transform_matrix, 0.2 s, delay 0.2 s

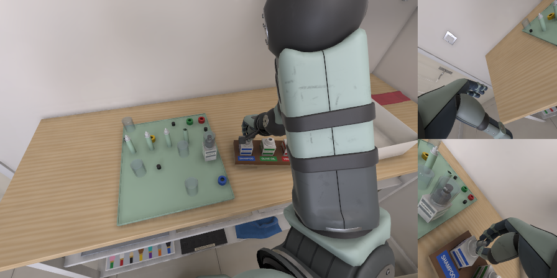R 420 -396 109, 7 -4 -100, 93 -35 8, 9, tips 12 28 104, 19 50 105, 5 48 104, -8 36 47. L 457 326 204, 0 0 -100, -100 0 0, 81, tips 13 10 103, 18 -89 104, 3 -89 105, -11 -90 102. Base. Head -33 48. Camera 119 -43 598, 56 -36 -75, -54 -84 0
right matrix: 0.351 0.934 0.068 0.420 0.936 -0.349 -0.038 -0.396 -0.012 0.077 -0.997 0.109; gripper: 0.009; thumb: 0.012 0.028 0.104; index: 0.019 0.050 0.105; middle: 0.005 0.048 0.104; ring: -0.008 0.036 0.047
left matrix: 0.000 -1.000 -0.002 0.457 -1.000 0.000 0.000 0.326 0.000 0.002 -1.000 0.204; gripper: 0.081; thumb: 0.013 0.010 0.103; index: 0.018 -0.089 0.104; middle: 0.003 -0.089 0.105; ring: -0.011 -0.090 0.102
base: 0.000 0.000 0.000
head: -0.574 0.845

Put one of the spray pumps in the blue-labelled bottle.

right matrix: 0.343 0.937 0.067 0.430 0.939 -0.341 -0.035 -0.385 -0.011 0.075 -0.997 0.136; gripper: 0.026; thumb: 0.012 0.020 0.104; index: 0.019 0.058 0.105; middle: 0.005 0.058 0.105; ring: -0.008 0.036 0.052
left matrix: 0.000 -1.000 -0.002 0.457 -1.000 0.000 -0.001 0.326 0.001 0.002 -1.000 0.204
